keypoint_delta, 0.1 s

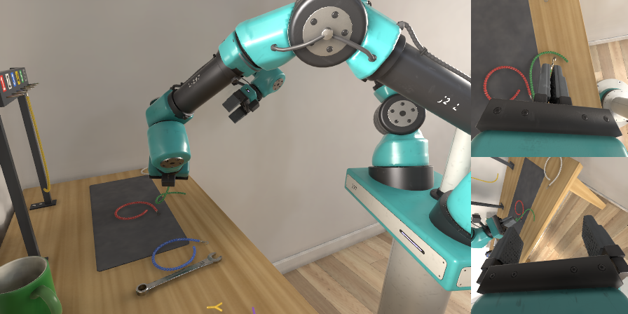R -16 194 1008, -76 60 -25, 18 56 81, 94. L -180 311 710, -21 68 71, 98 12 17, 4. Camera 397, 0 34 94, 100 1 0

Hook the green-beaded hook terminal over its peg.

R500500500 L502464507462506484472502483
